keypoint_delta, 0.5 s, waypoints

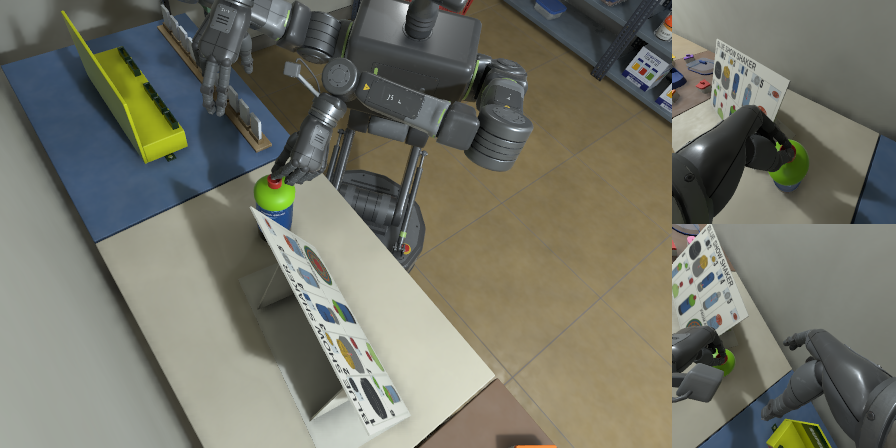R -120 567 637, 0 100 -1, -37 -1 -93, 96, tips 15 -13 123, 24 106 124, 7 107 126, -10 40 66, -21 39 59. L -37 725 577, -57 82 -4, -7 0 100, 0, tips 15 -37 124, 17 -51 125, 7 -44 74, -10 -40 66, -21 -39 60. Base. Camera 1723, 10 84 54, 99 -11 0

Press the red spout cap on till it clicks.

R500500500t500500501i500500500r500500499l500501499 L501506500t500492498i500505499m500500498r500500497l500500498 B500500500
